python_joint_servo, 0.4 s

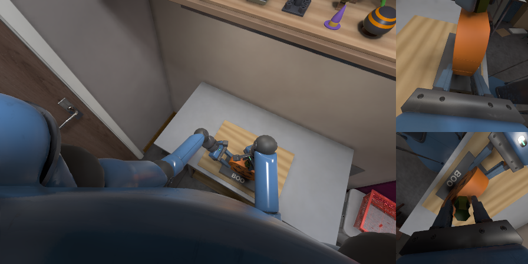R joints -12 -8 114 0 -106 65, 378 -154 190, 0 0 -100, 80 60 0, 45. L joints -18 12 53 58 -75 71, 399 -78 86, -22 -79 -58, -96 27 0, 43. Torso joints 823. Base. Camera 91 17 969, 44 12 -89, 26 -96 0
right.servo_j([-0.209, -0.136, 1.981, -0.006, -1.842, 1.139])
right.gripper.move(0.045)
left.servo_j([-0.310, 0.214, 0.930, 1.010, -1.302, 1.231])
left.gripper.move(0.043)
torso.move(0.823)
base.move(0.000, 0.000, 0.000)

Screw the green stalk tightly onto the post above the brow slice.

right.servo_j([-0.207, -0.131, 1.979, -0.004, -1.849, 0.275])
left.servo_j([-0.310, 0.215, 0.928, 1.010, -1.303, 1.230])
left.gripper.move(0.037)
